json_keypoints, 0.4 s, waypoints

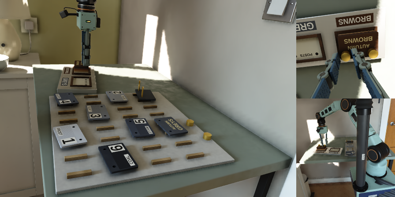R 489 360 75, 0 0 -100, 15 99 0, 29. Base. Camera 195 -588 319, 50 78 -37, 86 -50 11
{"arm": {"points": [489.2, 360.3, 194.7, 485.6, 336.4, 74.7, 492.9, 384.6, 74.8]}, "base": [0.0, 0.0, 0.000]}

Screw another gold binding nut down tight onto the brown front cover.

{"arm": {"points": [488.9, 359.9, 194.8, 497.0, 344.6, 74.8, 480.7, 375.4, 74.8]}}
